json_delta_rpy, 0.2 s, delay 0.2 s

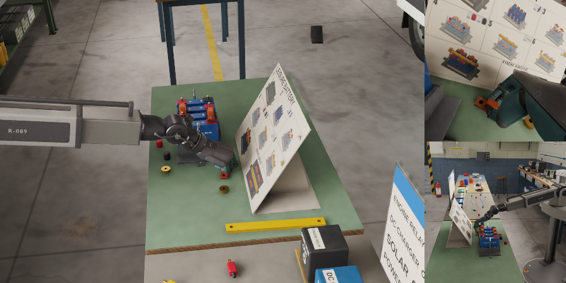R 774 -181 25, 26 20 -94, 77 -63 8, 12, tips 15 34 122, 24 61 122, 6 59 123, -9 31 77, -18 32 69. Base. Camera 160 -1337 949, 38 76 -54, 88 -47 -5

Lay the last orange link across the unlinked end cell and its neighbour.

{"arm": {"position": {"x": 1.5, "y": 1.1, "z": 10.9}, "grip": 0.00, "ring": {"ring_x": 0.1, "ring_y": -0.4, "ring_z": -1.4}, "little": {"little_x": 0.3, "little_y": -0.6, "little_z": -2.9}}}
